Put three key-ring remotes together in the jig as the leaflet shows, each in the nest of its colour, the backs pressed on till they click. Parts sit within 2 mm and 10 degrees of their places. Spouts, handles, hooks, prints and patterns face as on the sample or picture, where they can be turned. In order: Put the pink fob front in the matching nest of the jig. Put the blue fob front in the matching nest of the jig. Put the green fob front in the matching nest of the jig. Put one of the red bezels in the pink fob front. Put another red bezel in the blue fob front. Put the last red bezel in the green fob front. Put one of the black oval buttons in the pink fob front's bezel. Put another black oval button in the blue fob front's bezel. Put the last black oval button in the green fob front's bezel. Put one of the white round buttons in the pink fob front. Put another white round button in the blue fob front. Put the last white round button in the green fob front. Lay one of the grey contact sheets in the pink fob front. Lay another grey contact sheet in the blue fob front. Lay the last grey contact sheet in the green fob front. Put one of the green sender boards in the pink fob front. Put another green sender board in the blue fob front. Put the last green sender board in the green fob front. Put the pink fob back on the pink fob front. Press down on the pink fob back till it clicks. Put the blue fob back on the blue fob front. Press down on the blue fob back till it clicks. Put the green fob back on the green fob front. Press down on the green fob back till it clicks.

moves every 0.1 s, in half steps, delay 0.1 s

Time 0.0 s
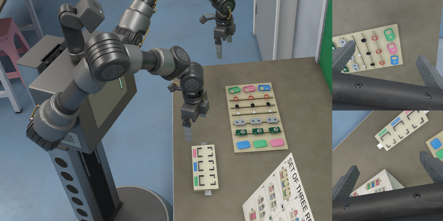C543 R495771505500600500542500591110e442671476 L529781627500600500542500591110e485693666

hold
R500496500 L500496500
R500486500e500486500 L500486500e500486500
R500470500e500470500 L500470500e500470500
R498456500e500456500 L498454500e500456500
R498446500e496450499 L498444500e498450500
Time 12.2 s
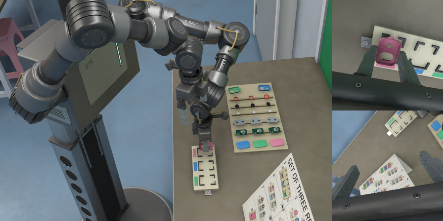C543 R495739490500600500551500586110e439639468 L501832537500600500500500400038e534738583

L497510496
L500508498
L500506500
hold
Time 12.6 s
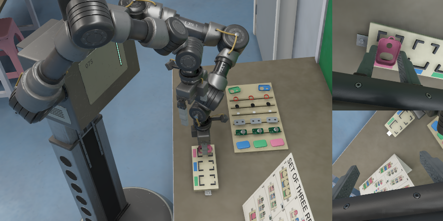C543 R495740491500600500551500586110e439639468 L500834536500600500501500400038e533740580

hold
hold
L500504500
L500508500500502500500
L498512500
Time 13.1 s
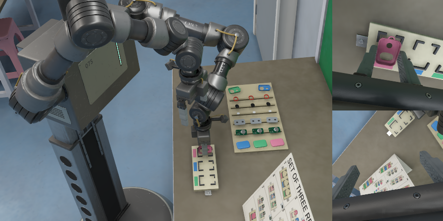C543 R495739491500600500551500586110e439639468 L500835536500600500500500400038e533740581

L498512500
L500510500
L500506500
hold
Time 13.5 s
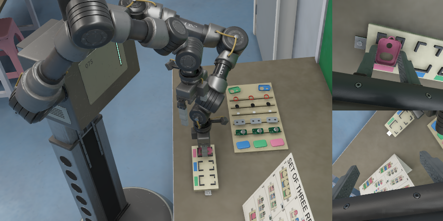C543 R495739491500600500551500586110e439639468 L500837536500600500500500400038e533742580

hold
hold
L500500500500500500505
hold
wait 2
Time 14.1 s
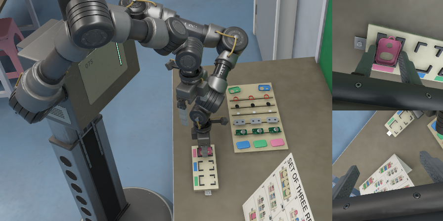C543 R495739491500600500551500586110e439639468 L500837536500600500500500400043e533742581

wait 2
L500494500
L500488502
L507480509
L518476520500500500503
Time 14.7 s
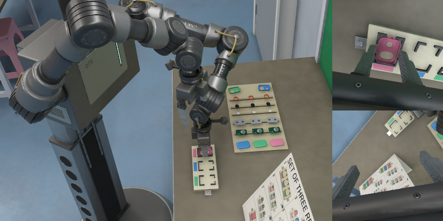C543 R495739491500600500551500586110e439639468 L500836536500600500500500400043e533741581

L535478543500502500500
L550484565500504500500
L564492583500504500500
L571496590500504502500
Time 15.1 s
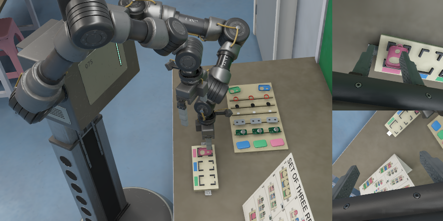C543 R495739490500600500551500586110e439639468 L506832544500600500498500400046e535737590

L574498594500506500500e497470613
L575500592500506500500e492468606
L574500594500506500500
L574500594500504500500
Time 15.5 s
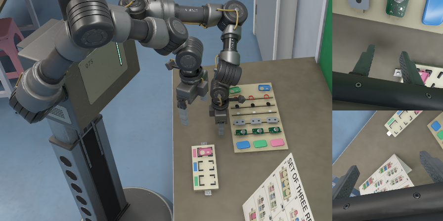C543 R495740491500600500551500586110e439639468 L521832562500600500495500400046e535732612

L576500595500504500500
L575500592500504500500
L575498592500506500500
L575498592500506498500
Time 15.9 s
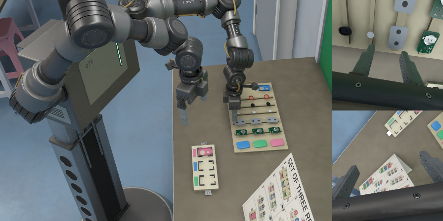C543 R495739491500600500551500586110e439639468 L536832580499600500492500400046e531727630

L575498592500506498500e482478544
L573500592
L573500592500504500500
L574500594500506500500
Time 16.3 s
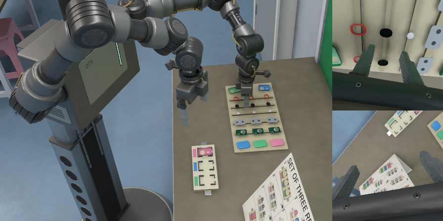C543 R495739491500600500551500586110e439639468 L550832598500600499488499401046e527723640

L571500590500506500500
L570502586502504498500
L559504572502504498500
L549506561
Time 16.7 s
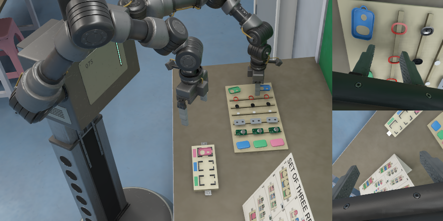C543 R495739491500600500551500586110e439639468 L565832617499600499485499401046e525723643

L533508543500502500500
L521508527500502500500
L509506511
L503504504
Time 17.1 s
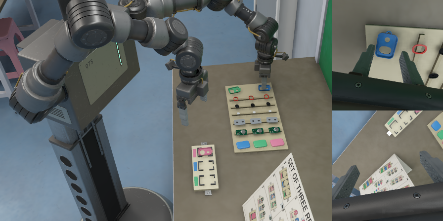C543 R495739491500600500551500586110e439639468 L572833626499600500483499401046e526725640

L500502500
hold
hold
hold
L498504500500496500500
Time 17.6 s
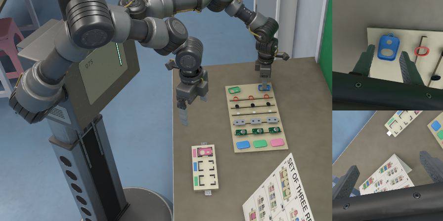C543 R495739491500600500551500586110e439639468 L573834627500600500482500402046e526726640

L498510498500494500500
L498516498500494500500
L498520500
L500516502
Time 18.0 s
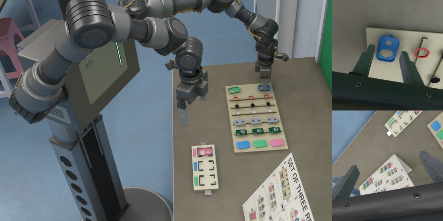C543 R495739491500600500551500586110e439639468 L573836626500600500485500401046e526727639

L500510500
hold
L498502500
L500500500500500500490
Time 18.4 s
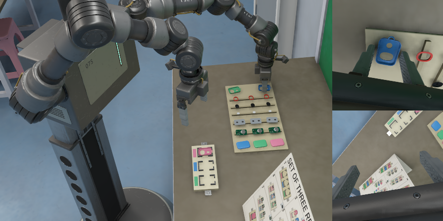C543 R495739491500600500551500586110e439639468 L573838626500600500486500401046e527728638

hold
hold
hold
hold
hold
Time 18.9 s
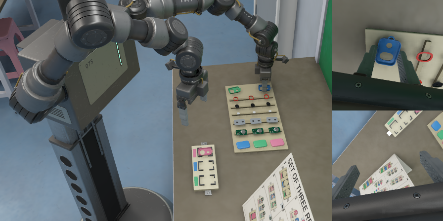C543 R495739491500600500551500586110e439639468 L573838626500600500486500401038e527729638

L498492498
L498486498
L493476489
L485472476500498500500
L470472454
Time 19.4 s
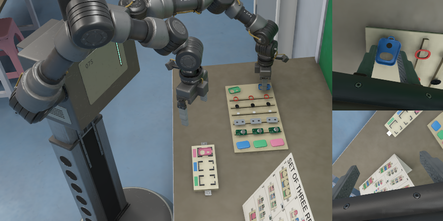C543 R495739491500600500551500586110e439639468 L572836626499600500486500401038e526727639

L452478431500498500500e496476512
L441488414500496500500
L434496403500496500500
L433500398500496500500
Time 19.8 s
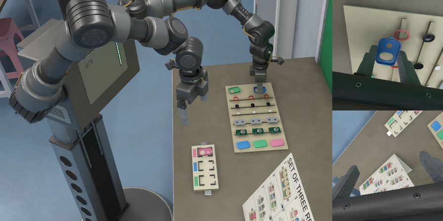C543 R495739491500600500551500586110e439639468 L564832614500600500488500401038e526723642

L435500399500496500500
L432500400
L431500398500496502500
L433500398e523514445
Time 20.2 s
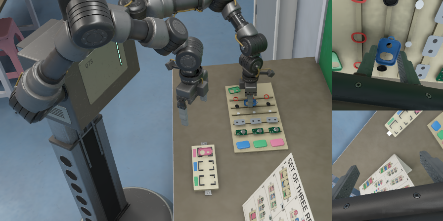C543 R495739491500600500551500586110e439639468 L551832594500600500490500400038e528725637

L433500398500496500500e527510433
L433500398500496500500
L433498398
L431500398500496502500
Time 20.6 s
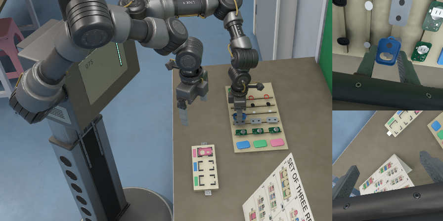C543 R495740491500600500551500586110e439639468 L538832574500600500493500400038e533728624

L432500400
L433500398500496500500
L433500398500496500500
L431500396e501518387
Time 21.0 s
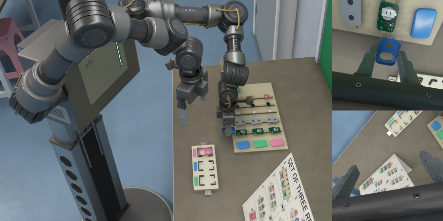C543 R495739491500600500551500586110e439639468 L524832554500600500495500400038e536733606

L432500400500496500500e495516386
L434498403e487516385
L436500405500496500500e480520392
L446500418e478514408
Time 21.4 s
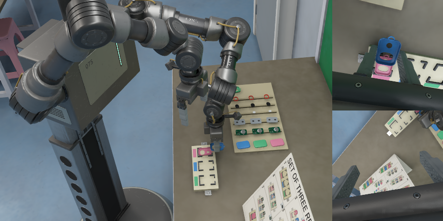C543 R495740491500600500551500586110e439639468 L511832534500600500498500400038e535737583

L456504434e478512424
L470508454498498500500e482510449
L480512471
L490514487
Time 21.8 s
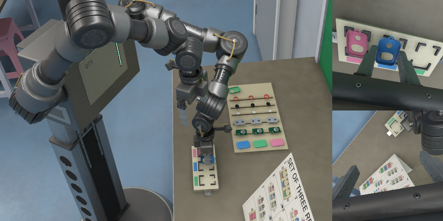C543 R495740490500600500551500586110e439639468 L502832520500600500499500400038e531739568

L497514496500500500500
L500512500
L500508500
hold
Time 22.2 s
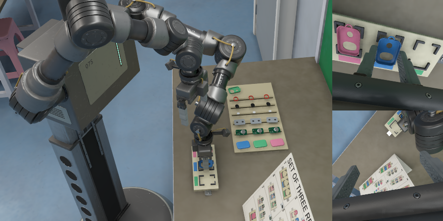C543 R495739491500600500551500586110e439639468 L500835519500600500500500400038e529741566

hold
hold
L500504500
L500508500
L500508500
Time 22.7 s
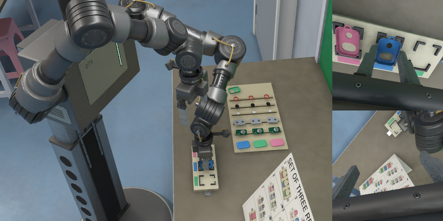C543 R495739491500600500551500586110e439639468 L501836519500600500500500400038e529742566

L500506500
hold
hold
hold
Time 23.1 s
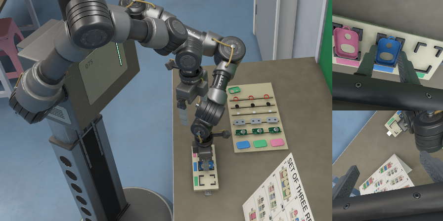C543 R495739491500600500551500586110e439639468 L501837519500600500500500400038e529742566

L500500500500500500505
hold
hold
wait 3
L498494502
